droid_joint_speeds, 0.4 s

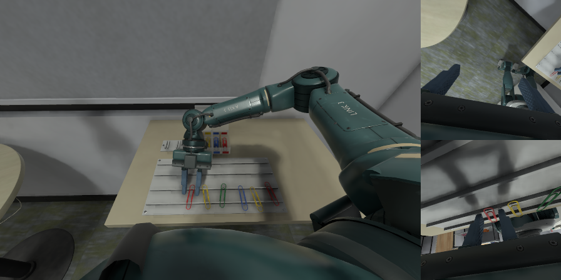R joints 91 32 -111 99 -50 71 -100, 333 -61 18, -57 31 -76, -48 -88 0, 28. L joints -8 137 20 84 136 -101 11, 389 395 374, 0 0 -100, 0 -100 0, 110. Torso joints 373. Base. Head -22 44. Camera 105 -31 443, 67 -27 -69, -38 -93 0

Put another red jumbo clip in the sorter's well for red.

[0.00, 0.00, 0.00, 0.00, 0.00, 0.00, 0.00, 0.88, 0.00, 0.00, 0.00, 0.00, 0.00, 0.00, 0.00, 0.00, 0.000, 0.000, 0.000, 0.000, 0.00, 0.00]
